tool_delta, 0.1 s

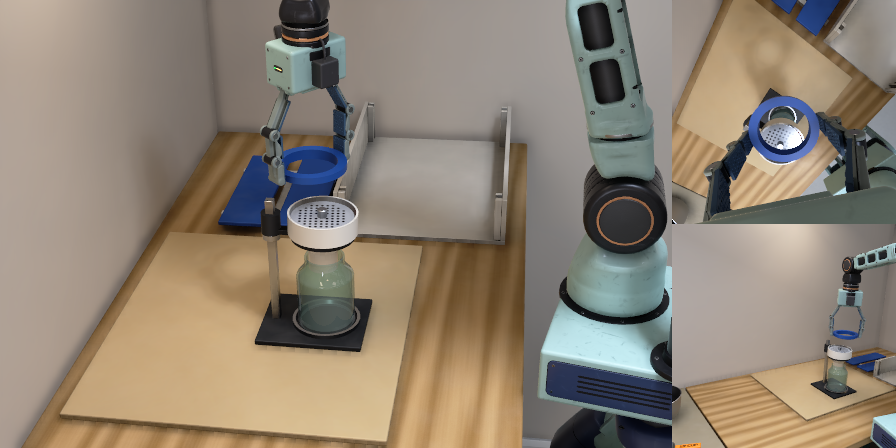R -57 660 1385, -1 100 0, 76 1 65, 105. Camera 913, -1 48 88, 100 3 0

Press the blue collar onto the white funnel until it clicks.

R465486509500499500485
